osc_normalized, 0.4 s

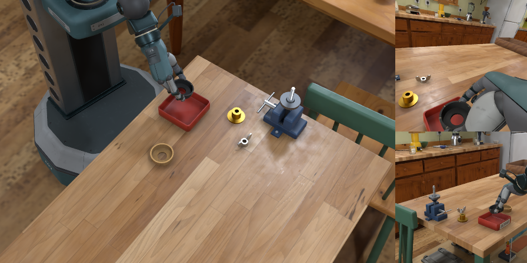R 528 -35 80, 34 37 -86, 74 -67 0, 32, tips 15 15 124, 15 78 125, 7 44 63. Camera 1205 -592 1165, -42 38 -83, 65 76 2

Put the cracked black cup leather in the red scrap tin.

[0.067, -0.032, -0.120, 0.000, 0.000, 0.000, 0.66, 0.000, 0.000, 0.000, 0.000, 0.000, 0.000, 0.000, 0.000, 0.000]
